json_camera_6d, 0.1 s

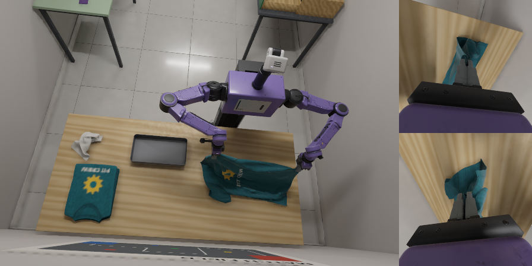R 88 143 1486, -10 61 78, 1 -79 62, 9. L 623 229 1530, -10 61 78, -1 79 -62, 4. Base. Camera 2479, 10 -37 -92
{"right": {"position": [0.088, 0.143, 1.486], "rotation": [-0.995, -0.074, -0.072, 0.014, -0.787, 0.617], "gripper": 0.009}, "left": {"position": [0.623, 0.229, 1.530], "rotation": [0.995, 0.069, 0.073, -0.009, 0.788, -0.616], "gripper": 0.004}, "base": [0.000, 0.000, 0.000]}

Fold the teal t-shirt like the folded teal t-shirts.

{"right": {"position": [0.086, 0.125, 1.536], "rotation": [-0.995, -0.075, -0.072, 0.023, -0.833, 0.553], "gripper": 0.001}, "left": {"position": [0.621, 0.212, 1.578], "rotation": [0.995, 0.070, 0.075, -0.017, 0.831, -0.555], "gripper": 0.006}, "base": [0.000, 0.000, 0.001]}
